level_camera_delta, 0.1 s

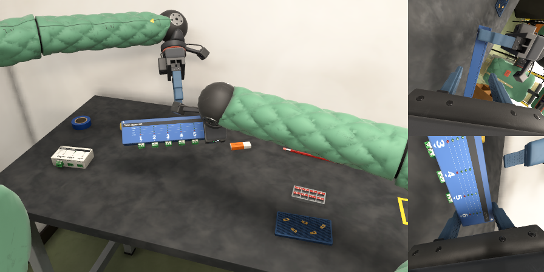R 8 492 784, -9 71 70, -9 -71 70, 60. L -72 434 833, 10 71 -70, 9 -71 -70, 55. Camera 627, -1 55 83, 100 1 0

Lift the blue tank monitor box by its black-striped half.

R500500500500500501490 L500513489500500500500
